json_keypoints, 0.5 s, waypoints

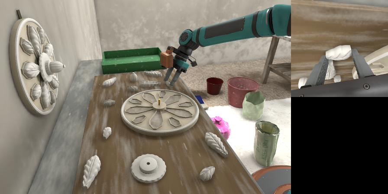R 612 -440 35, 45 24 -86, -47 88 0, 49. Camera 700 495 488, 3 -86 -50, -100 -2 -4
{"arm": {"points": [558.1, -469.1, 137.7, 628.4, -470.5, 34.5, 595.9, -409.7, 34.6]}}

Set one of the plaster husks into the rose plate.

{"arm": {"points": [557.4, -458.7, 150.4, 626.4, -455.7, 47.9, 598.4, -403.5, 47.8]}}
